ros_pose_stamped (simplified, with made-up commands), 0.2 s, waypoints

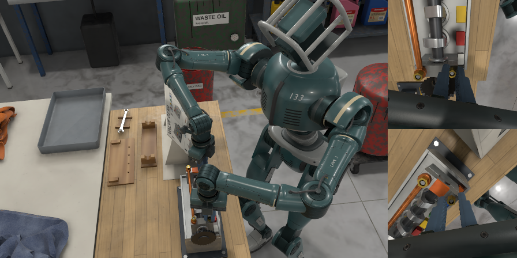R 388 -109 177, 0 0 -100, -93 -36 0, 21. L 513 76 176, -2 -2 -100, -68 74 0, 12. Base. Camera 968 645 1257, -43 -59 -68, -78 63 -5
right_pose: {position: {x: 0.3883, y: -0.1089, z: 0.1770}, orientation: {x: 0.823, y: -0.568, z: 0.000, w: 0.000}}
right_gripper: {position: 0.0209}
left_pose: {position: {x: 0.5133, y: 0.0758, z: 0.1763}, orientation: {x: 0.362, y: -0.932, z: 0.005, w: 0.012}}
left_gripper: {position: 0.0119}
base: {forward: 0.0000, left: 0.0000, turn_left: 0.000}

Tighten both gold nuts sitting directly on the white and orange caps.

right_pose: {position: {x: 0.3898, y: -0.1079, z: 0.1773}, orientation: {x: 0.987, y: -0.159, z: 0.000, w: 0.000}}
left_pose: {position: {x: 0.5169, y: 0.0788, z: 0.1767}, orientation: {x: -0.078, y: -0.997, z: 0.006, w: 0.001}}
left_gripper: {position: 0.0000}
base: {forward: 0.0000, left: 0.0002, turn_left: 0.000}
